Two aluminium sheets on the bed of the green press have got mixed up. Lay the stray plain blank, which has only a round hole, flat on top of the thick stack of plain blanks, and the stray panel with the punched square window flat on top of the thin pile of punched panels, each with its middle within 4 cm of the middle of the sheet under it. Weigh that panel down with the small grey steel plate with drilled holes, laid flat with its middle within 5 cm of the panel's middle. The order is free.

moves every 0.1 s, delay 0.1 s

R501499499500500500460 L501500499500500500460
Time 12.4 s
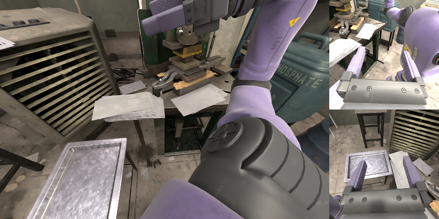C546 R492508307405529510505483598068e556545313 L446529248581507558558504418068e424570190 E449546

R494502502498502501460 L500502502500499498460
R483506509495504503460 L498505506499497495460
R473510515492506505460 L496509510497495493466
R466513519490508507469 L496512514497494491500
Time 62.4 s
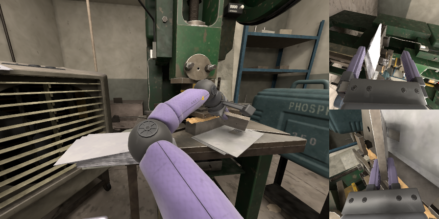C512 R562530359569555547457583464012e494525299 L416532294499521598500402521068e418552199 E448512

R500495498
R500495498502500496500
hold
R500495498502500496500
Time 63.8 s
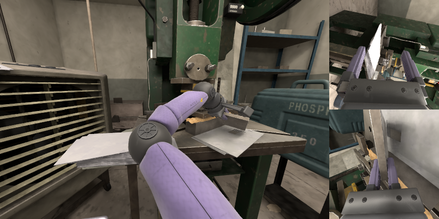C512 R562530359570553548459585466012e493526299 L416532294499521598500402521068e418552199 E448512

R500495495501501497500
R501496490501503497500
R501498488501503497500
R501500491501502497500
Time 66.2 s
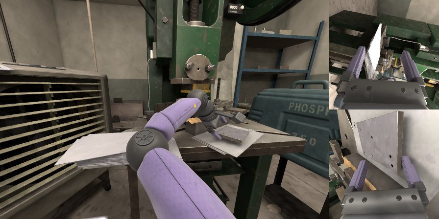C512 R555543354567568530452570447064e491530300 L416533294499521598500402521068e419552200 E448512

R494500496497500503500
R495500497497500503500
R496500497497500503500
hold
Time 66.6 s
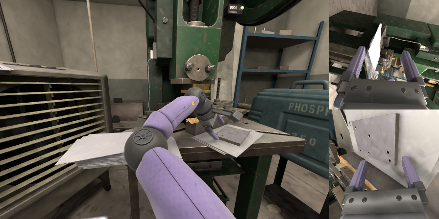C512 R553543353563573526449565444064e491529299 L416533294499521598500402521068e419552200 E448512

hold
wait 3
R500500499
hold
hold
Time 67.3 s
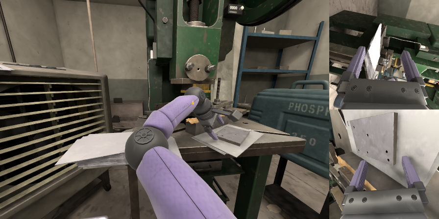C512 R553543353563573526449565444064e491529299 L416533294499521598500402521068e419552200 E448512

hold
R497494496500500500504e497498496
R493487492501500499500e494495492
R491481487501500498500
R492476483502500496500
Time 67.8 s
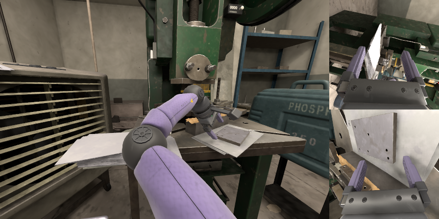C512 R551539351564572527449566444068e489527296 L416532294499521598500402521068e418552200 E448512

R495473480502500495500
R498472478502500494500
R500474478503500494500
R501479481502500495500
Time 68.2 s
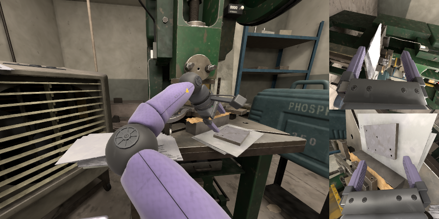C512 R548528343569566529455571446068e485524291 L416532294499521598500402521068e419552200 E448512

R501488489501500497500
R501496496
hold
hold
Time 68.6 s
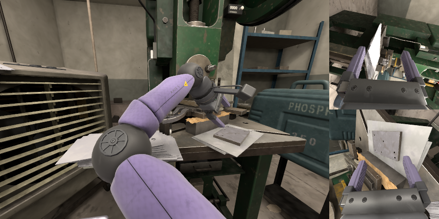C512 R548524339572563530458574447068e484524289 L416532294499521598500402521068e419552200 E448512

hold
hold
hold
hold
